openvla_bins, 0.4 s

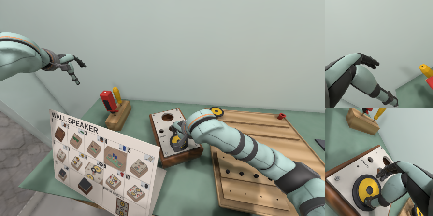R 67 124 476, 5 75 67, -36 -61 71, 51, tips 13 6 104, 18 70 105, 3 71 105. L -351 -148 488, 1 44 90, 6 90 -44, 81, tips 13 8 104, 18 -86 105, 3 -87 105. Base. Head 9 29. Camera 522, -3 -74 -67

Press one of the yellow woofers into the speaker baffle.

114 78 156 128 127 129 115 128 132 128 128 124 128 128 123 128 128 128 128 128 128 128 255 128 128 128 128 128 128 128 128 128 128 128 128 128 128
